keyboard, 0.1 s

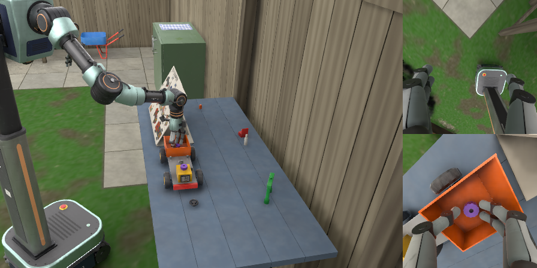R -80 891 1414, 1 100 1, 36 -1 93, 34, tips 0 -26 145, 12 24 146, -12 25 146. L -726 788 2086, 0 100 0, 79 0 -61, 126, tips 0 75 145, 12 -74 147, -12 -74 147. Base. Camera 1778, 2 51 86, 100 -4 0

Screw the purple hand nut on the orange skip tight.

R> q12 x1
